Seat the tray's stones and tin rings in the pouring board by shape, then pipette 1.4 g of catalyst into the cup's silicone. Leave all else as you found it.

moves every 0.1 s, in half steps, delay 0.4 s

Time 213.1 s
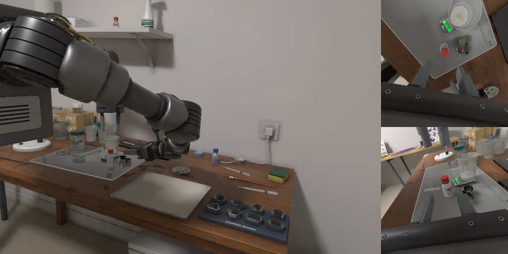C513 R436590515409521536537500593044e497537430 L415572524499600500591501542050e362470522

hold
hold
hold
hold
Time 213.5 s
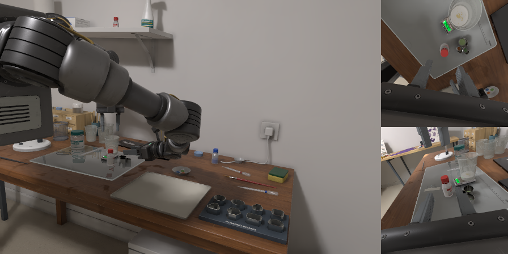C513 R436590515409521536537500593044e497537430 L415572524499600500591500542050e362470522

hold
hold
hold
hold
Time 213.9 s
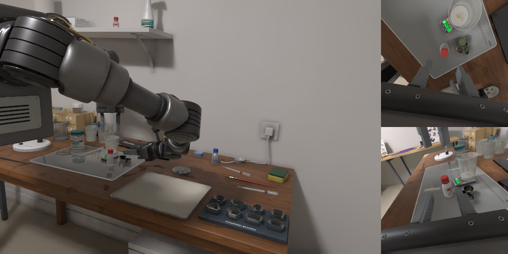C513 R436590515409521536537500593044e497537430 L415572524499600500591500542050e362470522

hold
hold
hold
hold
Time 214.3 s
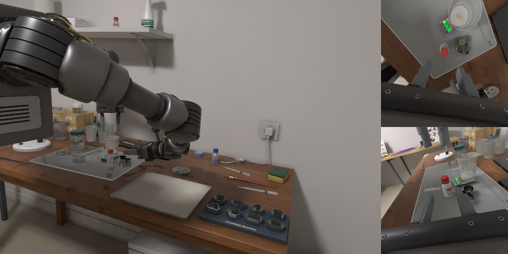C513 R436590515409521536537500593044e497537430 L415572524499600500591500542050e362470522

done
